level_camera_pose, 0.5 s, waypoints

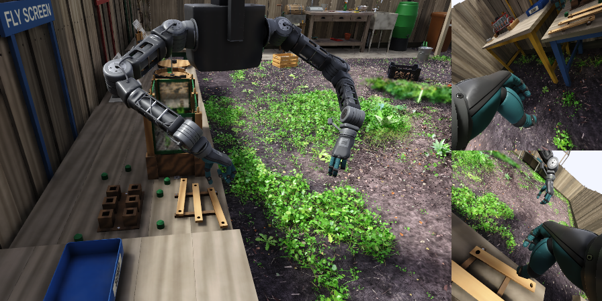R -13 626 951, 0 100 0, 96 0 27, 46, tips 15 17 124, 24 77 125, 6 77 125, -10 41 66. L 447 663 1091, 0 100 0, 46 0 89, 45, tips 15 -17 125, 24 -77 125, 6 -77 125, -10 -40 66. Base. Camera 1481, 1 47 88, 100 -2 0
R497656488500600500596500527046t500500500i500500500m500500500r500500500 L612666523500600500546500589045t500500500i500500500m500500500r500500500 B500500500

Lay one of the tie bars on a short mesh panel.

R497674488500600499596500527045 L612674523500600500546500589045r500500499
